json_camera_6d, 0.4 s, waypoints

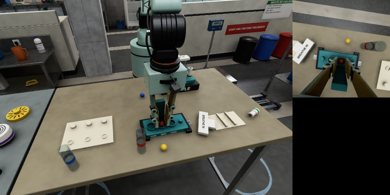R 62 91 617, 2 79 62, -98 15 -15, 33. Base. Camera 1369, -2 -79 -61
{"arm": {"position": [0.062, 0.091, 0.617], "rotation": [0.214, 0.599, -0.772, -0.976, 0.151, -0.154], "gripper": 0.033}, "base": [0.000, 0.000, 0.000]}

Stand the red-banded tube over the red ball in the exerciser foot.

{"arm": {"position": [0.052, 0.045, 0.568], "rotation": [0.259, 0.589, -0.765, -0.966, 0.178, -0.190], "gripper": 0.058}, "base": [0.000, 0.000, 0.000]}
